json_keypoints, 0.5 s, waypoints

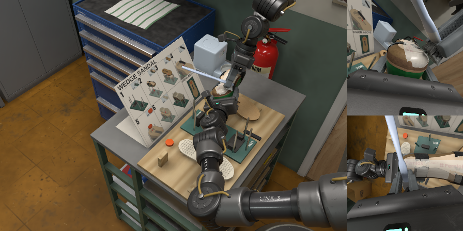R 542 -95 328, 15 38 -91, 37 -88 -31, 17. L 554 -120 250, 24 -96 -16, -86 -28 43, 73. Base. Camera 251 726 1096, 36 -56 -74, -85 -53 0
{"right": {"points": [524.0, -140.6, 437.7, 534.7, -78.6, 333.9, 548.4, -110.9, 322.5]}, "left": {"points": [525.6, -4.9, 269.0, 514.2, -133.1, 269.9, 594.5, -106.5, 230.1]}, "base": [0.0, 0.0, 0.000]}

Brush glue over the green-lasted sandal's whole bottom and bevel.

{"right": {"points": [513.7, -173.5, 433.4, 534.8, -119.1, 328.1, 541.8, -136.9, 322.1]}, "left": {"points": [526.0, -7.4, 246.9, 517.7, -133.4, 263.2, 591.2, -114.5, 224.7]}}
